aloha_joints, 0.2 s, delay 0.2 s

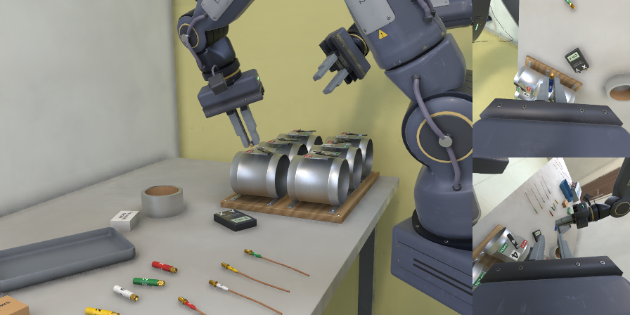R joints 3 53 48 77 4 61 31, 448 138 280, -33 78 -52, 15 59 79, 26. L joints 37 15 15 99 1 66 -57, 412 328 183, 5 -40 -91, 56 77 -31, 9. Torso joints 500. Camera -397 713 342, 90 -39 -21, -41 -91 -3
[0.644, 0.267, 0.257, 1.719, 0.014, 1.145, -0.999, 0.08, 0.048, 0.932, 0.841, 1.340, 0.072, 1.071, 0.549, 0.23, 0.500]

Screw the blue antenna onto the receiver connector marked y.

[0.659, 0.300, 0.403, 1.612, 0.193, 1.411, -1.385, 0.00, 0.055, 1.053, 0.906, 1.359, 0.141, 0.949, 0.473, 0.23, 0.500]
